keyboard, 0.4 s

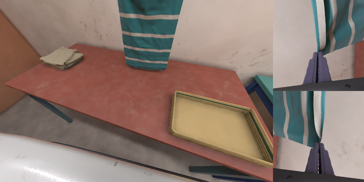R 186 -36 549, 25 43 87, 11 -90 41, 3. L -97 -36 626, 24 43 87, -12 90 -41, 2. Base. Head 12 50. Camera 1290, 0 77 64, 100 0 0

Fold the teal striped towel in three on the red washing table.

R> d2 r2 w7 i1 x3 L> d2 r2 w7 x2
